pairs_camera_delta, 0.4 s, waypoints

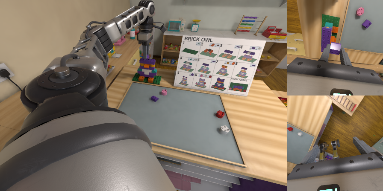R 505 117 46, 0 73 68, 50 59 -63, 110. L 13 -232 644, 1 74 67, -30 64 -70, 30. Base. Head 60 43. Camera 456, 0 -73 -68

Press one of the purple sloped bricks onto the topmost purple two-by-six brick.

R: position x=+0 y=+0 z=+0 rotation rx=+0.0 ry=+0.0 rz=+0.0 | L: position x=-21 y=-22 z=+36 rotation rx=+0.7 ry=-3.1 rz=-2.3 grip=-10 | base forward=+0 left=+0 turn_left=+0.0
